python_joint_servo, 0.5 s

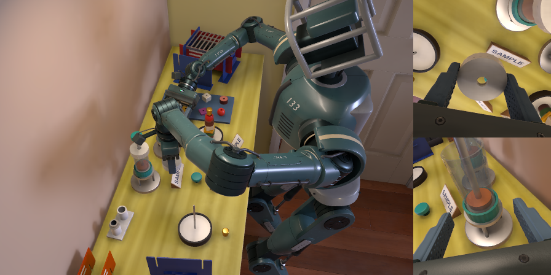R joints 56 64 -73 111 -64 25 -49, 483 -131 107, 40 82 -41, 90 -44 -1, 78. L joints 119 26 -117 98 -65 75 70, 459 104 166, 0 0 -100, 14 -99 0, 57. Torso joints 401. Base. Camera 343 827 1075, 1 -67 -74, -100 -1 0
right.servo_j([0.984, 1.122, -1.269, 1.935, -1.113, 0.431, -0.856])
right.gripper.move(0.078)
left.servo_j([2.076, 0.459, -2.050, 1.704, -1.142, 1.303, 1.213])
left.gripper.move(0.057)
torso.move(0.401)
base.move(0.000, 0.000, 0.000)

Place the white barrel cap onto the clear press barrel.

right.servo_j([0.985, 1.123, -1.270, 1.937, -1.114, 0.432, -0.854])
left.servo_j([2.118, 0.147, -1.959, 1.388, -0.981, 1.409, 1.500])
left.gripper.move(0.051)
